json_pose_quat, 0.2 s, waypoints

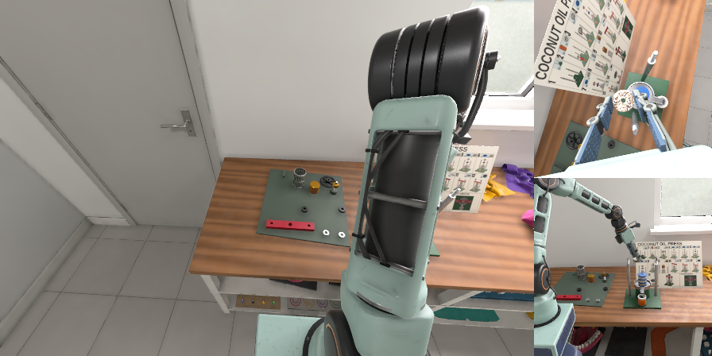R 509 -349 242, 19 -37 -91, -89 -46 0, 44. Base. Camera 1 140 737, 70 4 -71, 6 -100 0
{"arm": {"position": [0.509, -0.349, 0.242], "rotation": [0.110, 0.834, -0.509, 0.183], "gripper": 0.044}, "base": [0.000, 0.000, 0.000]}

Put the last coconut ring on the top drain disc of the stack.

{"arm": {"position": [0.480, -0.372, 0.227], "rotation": [0.114, 0.832, -0.510, 0.185], "gripper": 0.042}}
